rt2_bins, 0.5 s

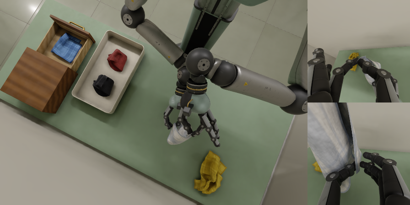R 576 74 982, 89 23 -39, 25 -97 0, 0, tips 0 -8 142, 23 19 146, 0 9 143, -23 20 146. L 579 117 1197, 74 38 -55, 13 -89 -44, 0, tips 0 6 143, 23 -89 140, 0 -6 148, -23 -78 145. Base. Camera 622 -5 1783, -12 -6 -99, -46 89 0

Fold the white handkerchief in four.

0 128 128 128 128 128 128 255 128 130 127 128 128 128 128 122 125 128 128 128 128 128 128 128 128 128 255 128 128 128 128 128 128 128 128 128 128 128 128 128 128 128
